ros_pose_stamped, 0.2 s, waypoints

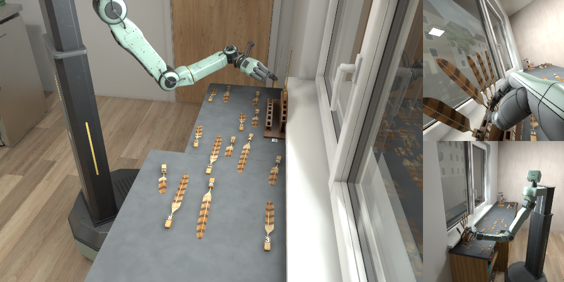R 706 -286 913, 59 -68 -45, -56 -74 38, 3, tips 19 39 148, 22 68 150, 8 54 76, -14 52 67. Base. Camera -317 -1499 1643, 41 71 -57, 87 -50 1
pose: {position: {x: 0.7063, y: -0.2865, z: 0.9127}, orientation: {x: 0.832, y: -0.176, z: 0.419, w: 0.317}}
gripper: {position: 0.0030}
thumb: {thumb_x: 0.0187, thumb_y: 0.0389, thumb_z: 0.1484}
index: {index_x: 0.0218, index_y: 0.0679, index_z: 0.1503}
middle: {middle_x: 0.0084, middle_y: 0.0541, middle_z: 0.0755}
ring: {ring_x: -0.0141, ring_y: 0.0520, ring_z: 0.0674}
base: {forward: 0.0000, left: 0.0000, turn_left: 0.000}

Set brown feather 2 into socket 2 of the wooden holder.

pose: {position: {x: 0.7444, y: -0.3040, z: 0.9033}, orientation: {x: 0.808, y: -0.206, z: 0.448, w: 0.322}}
gripper: {position: 0.0000}
thumb: {thumb_x: 0.0217, thumb_y: 0.0509, thumb_z: 0.1454}
index: {index_x: 0.0238, index_y: 0.0569, index_z: 0.1463}
middle: {middle_x: 0.0084, middle_y: 0.0536, middle_z: 0.0752}
ring: {ring_x: -0.0143, ring_y: 0.0512, ring_z: 0.0672}
base: {forward: 0.0000, left: 0.0000, turn_left: 0.001}
